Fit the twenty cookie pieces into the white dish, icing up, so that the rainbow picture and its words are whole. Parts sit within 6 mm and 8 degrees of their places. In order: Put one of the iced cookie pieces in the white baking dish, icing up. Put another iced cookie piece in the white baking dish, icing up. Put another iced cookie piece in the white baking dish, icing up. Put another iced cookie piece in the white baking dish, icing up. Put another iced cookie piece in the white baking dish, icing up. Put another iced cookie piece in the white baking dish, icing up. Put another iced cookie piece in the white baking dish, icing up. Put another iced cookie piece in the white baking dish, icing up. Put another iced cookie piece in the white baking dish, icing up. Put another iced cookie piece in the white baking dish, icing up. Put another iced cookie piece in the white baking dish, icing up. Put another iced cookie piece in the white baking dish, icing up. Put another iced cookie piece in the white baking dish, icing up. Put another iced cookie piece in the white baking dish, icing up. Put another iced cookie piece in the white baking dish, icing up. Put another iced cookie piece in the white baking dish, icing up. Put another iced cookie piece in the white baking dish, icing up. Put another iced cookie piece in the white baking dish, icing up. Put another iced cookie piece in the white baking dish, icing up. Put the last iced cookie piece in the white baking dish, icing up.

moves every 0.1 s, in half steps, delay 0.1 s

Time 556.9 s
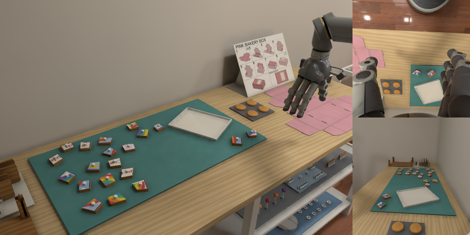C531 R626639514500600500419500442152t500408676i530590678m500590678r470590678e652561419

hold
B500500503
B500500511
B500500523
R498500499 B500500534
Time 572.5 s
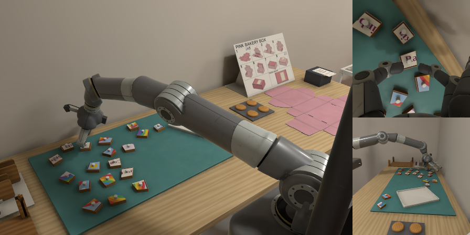C531 R408686522468592521512482598029t500472658i530625657m500525661r470625657e503603444

R497510503t500505500m500494500
R496522505
R496530505
R499528502t500504499m500494499
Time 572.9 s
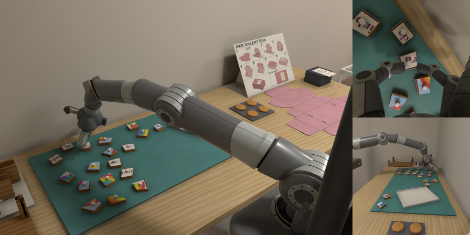C531 R407690523468593521512482598020t500476658i530625657m500520661r470625657e502608445

R500520500m500494499
R500512500t500503500m500495500
R500506500t500504500m500495500
Rt500504500m500495500
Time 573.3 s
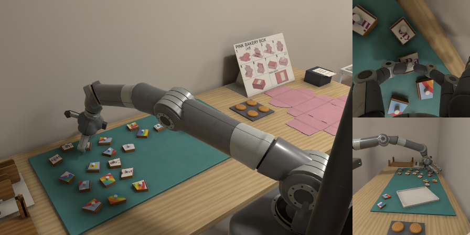C531 R407693523468592521512482598011t500479658i530625657m500514660r470625657e502609446

Rt500505500m500495500
Rt500505499m500495500
Rt500500499m500499500
R500498500t500501498i500499501m500497498r500499501
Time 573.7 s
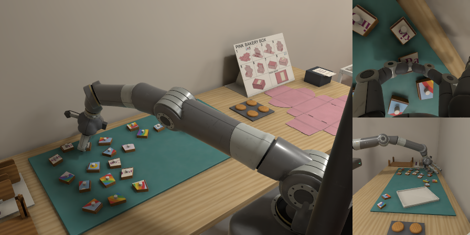C531 R407693523468592521512482598005t500482659i530625657m500511661r470625657e502609445

R500486500t500503497i500496504m500494496r500496504
R502468501t500505497i500492507m500492495r500492507
R513450506500508500500i500492507r500492507
R529442512500518500500i500492507r500492507
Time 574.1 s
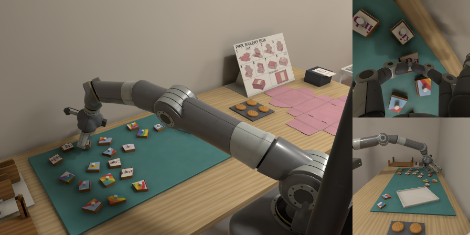C531 R408687524469592522514482597005t500482658i530618663m500510660r470618663e503605445

R554450520497536500500i500491506r500491507
R576466531497552500500i500493505
R591484539497562500500i500496503r500495503
R601496542497568500500
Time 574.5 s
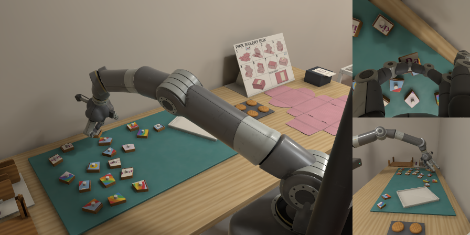C531 R423679531477593530548484586005t500482658i530606671m500510660r470609669e504592440

R604500545497570500500
R604500545499570502500i500501499r500495503
R601500545499570502500r500494504
R601500545499570502500
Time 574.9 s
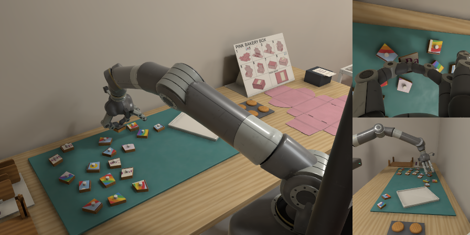C531 R447679541493593536586488549005t500482658i530608670m500510660r470605672e505588437

R603502546499570502500i500497502
R604502545499570502500i500496503r500500499
R603500546500570500500
R601500548500568500500i500500499r500500499
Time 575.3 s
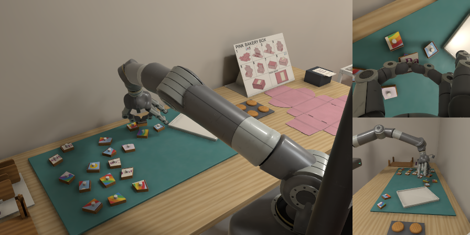C531 R470679551510593534599490497005t500482658i530605672m500510660r470602673e505593441

R604502548499568502500i500503498r500495502
R603502546500568503500r500493503
R595504543502564501500
R584510538502558501500
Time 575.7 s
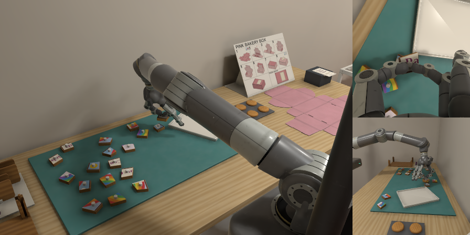C531 R492679562524594525585492448005t500482658i530605672m500510660r470596675e510601453

R560522528502542501500
R538530517500524500500
R516520506500510500500
hold
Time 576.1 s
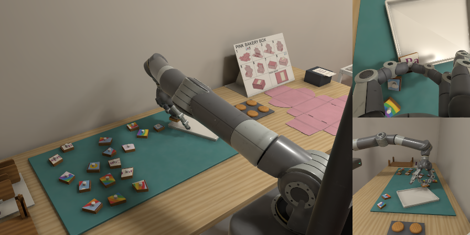C531 R502684566529594519571493430005t500482658i530606672m500510660r470596675e514608460

hold
R503502500494494492500
R503506500487490484500
R503512500491494489500
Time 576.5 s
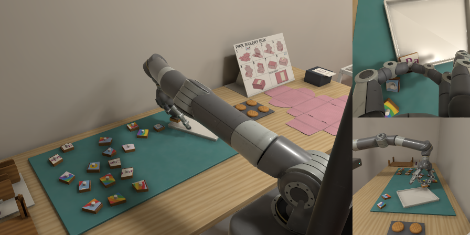C531 R502685566534593516573485434005t500482658i530606672m500510660r470596676e517612464

R501516498
R500516497
R500518500
R499518502
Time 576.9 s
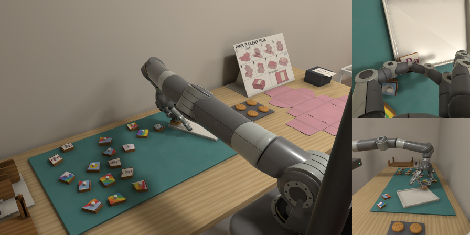C531 R502689566535593515574483434005t500482658i530606672m500510660r470596676e517615465

R498516499
R498512499
R498510499
R500506500
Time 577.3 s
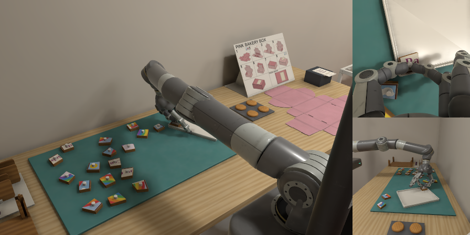C531 R502691566534593515573484434005t500482658i530606672m500510660r470596676e517616465

hold
hold
hold
R500500500498500499500t500504498i500501499m500493496r500499501
R500500500497500497500t500501500i500501500m500498499r500499500
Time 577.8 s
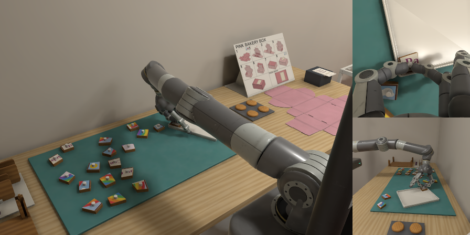C531 R502692566535593515573483434005t500482658i530605672m500510660r470596676e518617465

Rt500499500m500501500r500500499
R500498500498500499500t500498500i500502499m500502500r500501500
R500484500500500500500t500496500m500504500r500501500
R498468499503500503500t500493500i500506496m500510500r500510495
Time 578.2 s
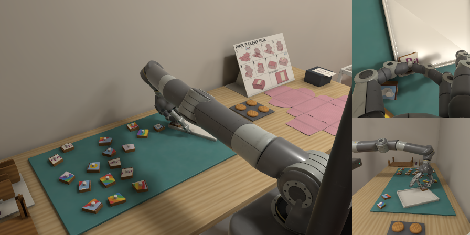C531 R502691566536592514573482434008t500480658i530607671m500512660r470596675e519618467

R488450492503494503500t500496500i500511492r500518490
R472446484503488500500i500509493r500520488
R444454470503478497500i500509493r500518488
R422468456504466495500i500509492r500512491e441466431
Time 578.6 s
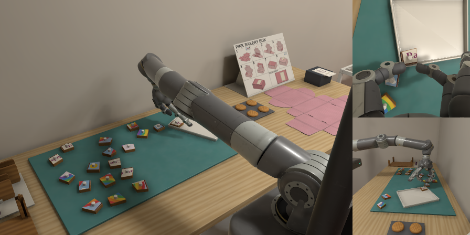C531 R495680562533592520579484442021t500476658i530616664m500520660r470616664e513608459

R404482446505460494500i500508493e439470415
R397494442507458495500r500504497
R397500442507456495500
R395502441507454495500
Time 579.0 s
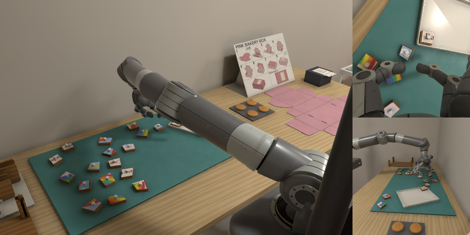C531 R473678550528590534594482469021t500476658i530624657m500521660r470623658e501602440

R394500440508454497500r500502498
R395500441507456498500
R397500442507456498500
R398500444508456499500
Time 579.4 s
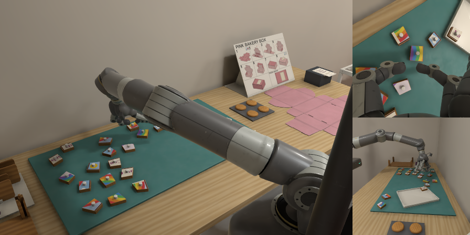C531 R450678537516587546598481503021t500476658i530624657m500521660r470623659e495598425

R397500442507456501500r500503497
R397498442507454501500
R400500445509454502500
R400502445507456504500
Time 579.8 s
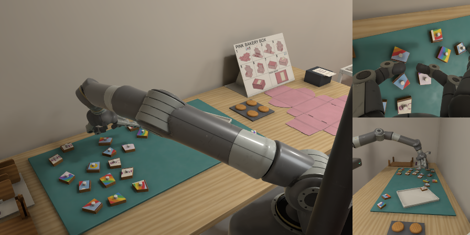C531 R427678524498584554591480535021t500476658i530624657m500521660r470622659e492596415

R398500444507456504500
R397498445507454504500
R397500445506454505500
R400502448506456505500
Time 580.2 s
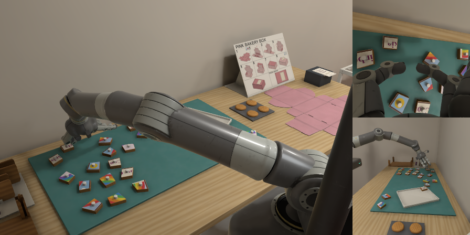C531 R403678511477581554575479563021t500476658i530624657m500521660r470622659e492596412

R406508450506458505500
R416520457503462505500
R441546470502474504500
R466566484502484504500
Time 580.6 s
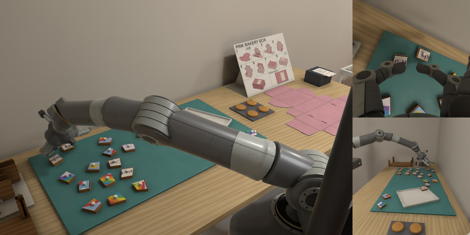C531 R385683501461579548555478580021t500476658i530624657m500521660r470622659e490602414

R484548494
R497516500500498503500
hold
R503500503
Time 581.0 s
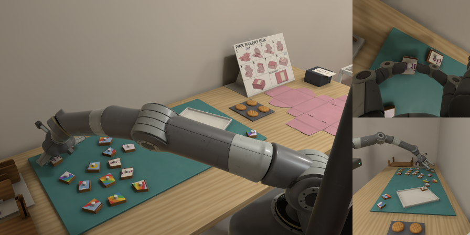C531 R383689499458578547553478582021t500476658i530624657m500521660r470622659e490605415

hold
hold
R500512500t500505500m500495500r500502498
R500522500
